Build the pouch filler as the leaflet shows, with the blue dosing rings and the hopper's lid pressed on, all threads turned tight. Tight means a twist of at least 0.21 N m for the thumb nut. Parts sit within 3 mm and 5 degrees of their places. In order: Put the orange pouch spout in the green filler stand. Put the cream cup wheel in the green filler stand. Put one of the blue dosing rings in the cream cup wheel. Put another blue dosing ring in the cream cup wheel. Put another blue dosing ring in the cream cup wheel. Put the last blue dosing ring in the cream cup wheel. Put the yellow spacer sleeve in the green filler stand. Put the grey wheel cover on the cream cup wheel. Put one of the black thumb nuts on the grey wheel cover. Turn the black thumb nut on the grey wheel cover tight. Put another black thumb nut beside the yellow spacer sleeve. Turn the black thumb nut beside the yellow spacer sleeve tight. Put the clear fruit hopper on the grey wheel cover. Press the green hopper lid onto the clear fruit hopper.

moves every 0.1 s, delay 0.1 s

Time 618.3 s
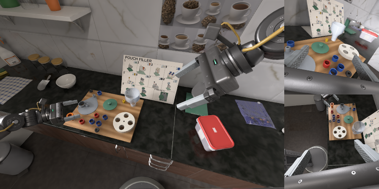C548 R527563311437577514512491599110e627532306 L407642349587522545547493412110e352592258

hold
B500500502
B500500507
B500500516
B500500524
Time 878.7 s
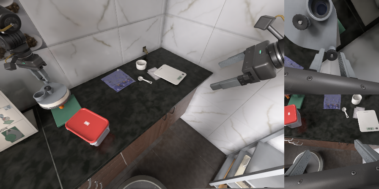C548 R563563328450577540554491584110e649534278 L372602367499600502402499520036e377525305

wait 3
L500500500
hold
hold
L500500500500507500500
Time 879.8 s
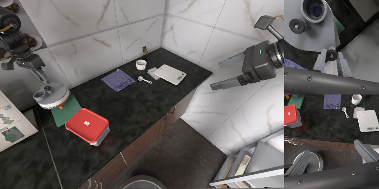C548 R562563328450577540554491584110e649534278 L372602367500600502405499532026e377525305

hold
L500500500500501500511
hold
hold
hold
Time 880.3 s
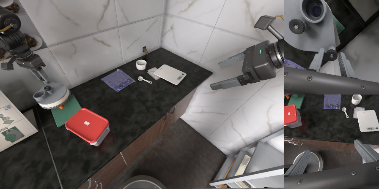C548 R563563328450577540554491584110e649534278 L372603367500600502405499533037e377525305

hold
hold
L501486500500501500500
L502474499500503500500e508479498
L506472496499509501500
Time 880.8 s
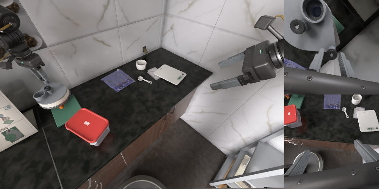C548 R563563328450577540554491584110e649534278 L372600367500600502406499534037e378524305

L510480491497515502540
L513489489497519502540
L513493490497521502540
L513496491497521502540
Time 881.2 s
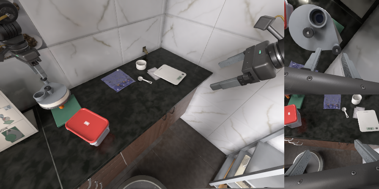C548 R562563328450577540554491584110e649534278 L376593364497600499416498554065e380516303

L514496492496521502540
L515496492497520502530
L515496493497520503500
L515497494497521503500e508489499
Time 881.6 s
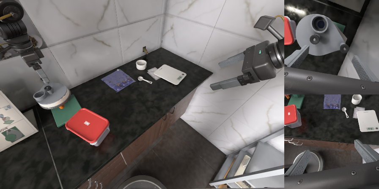C548 R562563328450577540554491584110e649534278 L382591361494600496434499575110e381513303

L514497495497521504500
L515498496497520504500
L515497498498520504500
L516498499498521504500
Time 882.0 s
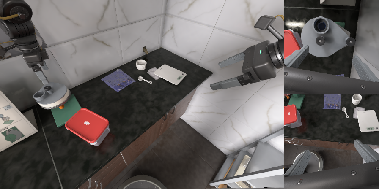C548 R563563328450577540554491584110e649534278 L387590359488599495454499589110e385510303

L516498500498521504500
L517498501498520505500
L517498504499520505500
L518498506499520506500
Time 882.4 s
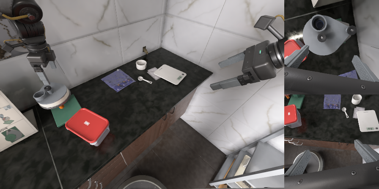C548 R563563328450577540554491584110e649534278 L393589360481598497480499598110e389507304

L518498508500520506500
L519497511500520507500e522491507
L521497514501520507500e525491508
L523497520501519508500
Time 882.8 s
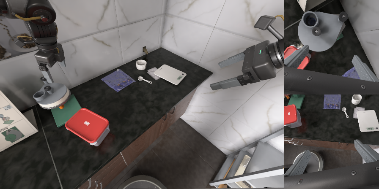C548 R563563328450577540554491584110e649534278 L400589363473596503506499600110e395504307

L525497525502518509500
L523498530502515509500
L519499529502511507500
L511500520501506504500
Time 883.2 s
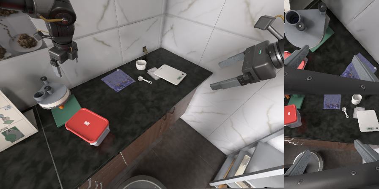C548 R562563328450577540554491584110e649534278 L409588373464592512528499596110e407503312

L504500509501502502500
hold
hold
hold
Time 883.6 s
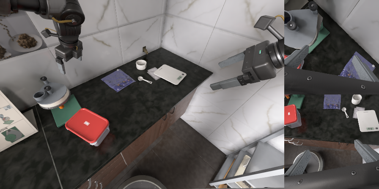C548 R563563328450577540554491584110e649534278 L411588377461591514531499595110e414504314

hold
hold
B500500505
B500500515
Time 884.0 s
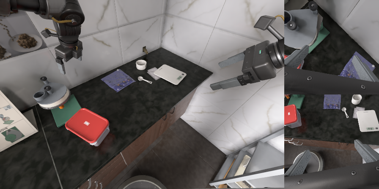C548 R562563328450577540554491584110e649534278 L411588377461591514531499595110e413504314

B500500527
L498501499 B500500538
R497500501 L497501499 B500500548
B500500557
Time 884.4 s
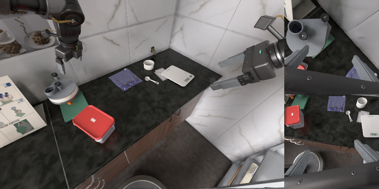C548 R562563328450577540554491584110e650534275 L410588376461591514531499595110e415504316

B500500564
B500500571
R499499500 L499500499 B500500576
B500500581
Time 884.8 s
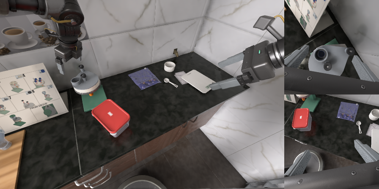C548 R562563328450577540554491584110e650534274 L410588376461591514531499595110e415504316

B500500584
B500500585
L499499499 B500500583
L500499499 B500500580
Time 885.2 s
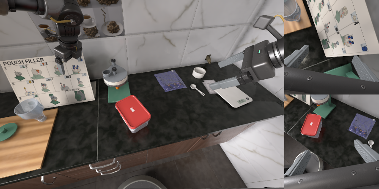C548 R562563328450577540553491584110e649534278 L410588376462591514531499595110e413504314

B500500577
R500500499 B500500573
B500500565
B500500558
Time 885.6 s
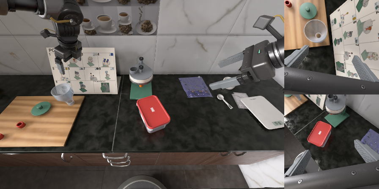C548 R562563328450577540554491584110e650534275 L410588376462591514531499595110e415504316

L501499500 B500500548
R502500499 L502499500 B500500539
B500500528
R502500499 L502500500 B500500517
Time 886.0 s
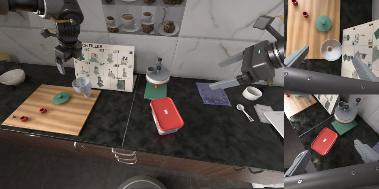C548 R562563328450577540554491584110e650534277 L410588376462591514531499595110e414504315

R502500499 L502500501
hold
hold
hold
